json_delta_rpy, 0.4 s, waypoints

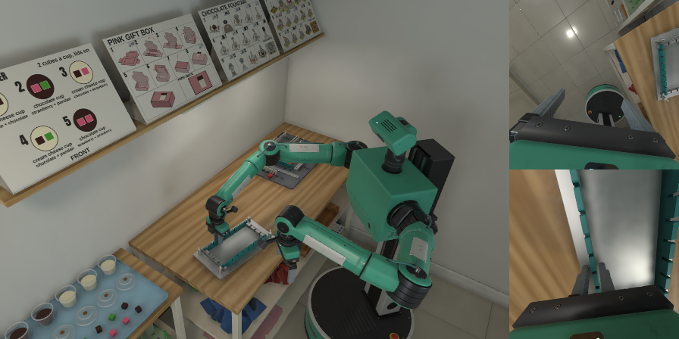R 748 -153 40, -1 0 -100, -50 86 0, 19. L 587 275 319, 0 0 -100, 0 -100 0, 110. Base. Camera 917 1061 1329, -21 -78 -59, -97 25 2

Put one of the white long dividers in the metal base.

{"right": {"position": {"x": -2.8, "y": -2.8, "z": 28.5}, "rotation": {"roll": 0.2, "pitch": -0.3, "yaw": 0.0}}, "left": {"position": {"x": 0.1, "y": -0.3, "z": 0.1}, "rotation": {"roll": 0.0, "pitch": -0.1, "yaw": 0.0}}, "base": {"forward": 0.2, "left": 0.2, "turn_left": 0.0}}
